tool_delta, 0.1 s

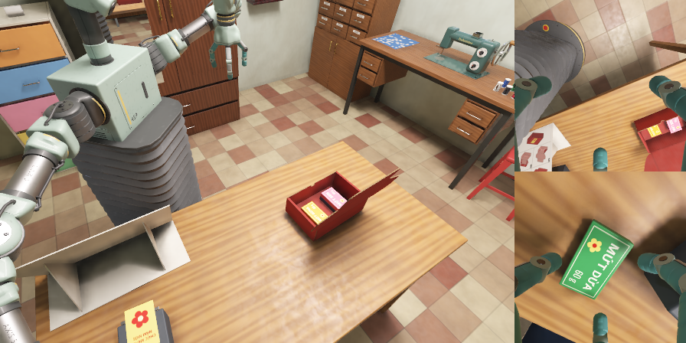R -359 819 57, 0 100 0, 78 0 63, 89, tips 0 -53 147, 45 26 147, -46 27 147. L -100 449 985, 0 100 0, 81 0 58, 112, tips 0 65 147, 55 -32 146, -56 -32 147. Base. Camera 876, 0 71 70, 100 -1 0

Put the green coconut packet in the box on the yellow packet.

R499500536500500500485t500504500i493496500m510494500 L499500500500500500499t500500500i500500500m501499500 B500500500
